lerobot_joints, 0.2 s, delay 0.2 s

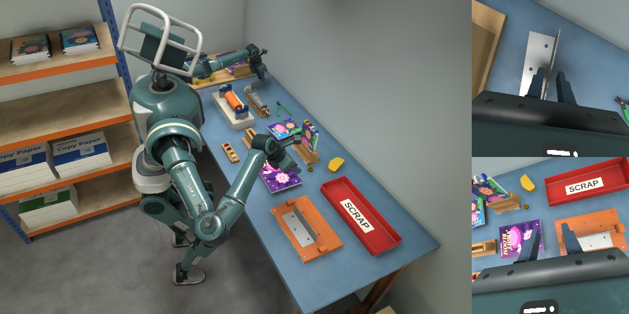R joints 48 72 -31 129 -111 78 35, 460 -277 1058, 63 18 -76, 26 -97 -1, 40. L joints 45 53 -20 54 -132 77 8, 550 610 873, 33 15 -93, 43 -90 1, 24. Torso joints 386. Base. Camera 122 -1028 1898, 12 70 -71, 99 -16 0
{"right_j1.pos": 48.5, "right_j2.pos": 71.7, "right_j3.pos": -31.3, "right_j4.pos": 129.4, "right_j5.pos": -110.6, "right_j6.pos": 78.0, "right_j7.pos": 34.9, "right_grip.pos": 37, "left_j1.pos": 45.3, "left_j2.pos": 52.6, "left_j3.pos": -19.7, "left_j4.pos": 53.8, "left_j5.pos": -132.0, "left_j6.pos": 76.5, "left_j7.pos": 8.0, "left_grip.pos": 21, "t1.pos": 386.2, "forward.pos": 0.0, "left.pos": 0.0, "turn_left.pos": 0.0}

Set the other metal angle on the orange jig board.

{"right_j1.pos": 48.5, "right_j2.pos": 71.7, "right_j3.pos": -31.4, "right_j4.pos": 129.4, "right_j5.pos": -110.7, "right_j6.pos": 78.0, "right_j7.pos": 34.9, "right_grip.pos": 37, "left_j1.pos": 44.5, "left_j2.pos": 51.7, "left_j3.pos": -20.1, "left_j4.pos": 52.2, "left_j5.pos": -132.2, "left_j6.pos": 74.0, "left_j7.pos": 7.7, "left_grip.pos": 21, "t1.pos": 386.2, "forward.pos": -0.1, "left.pos": -0.2, "turn_left.pos": 0.0}
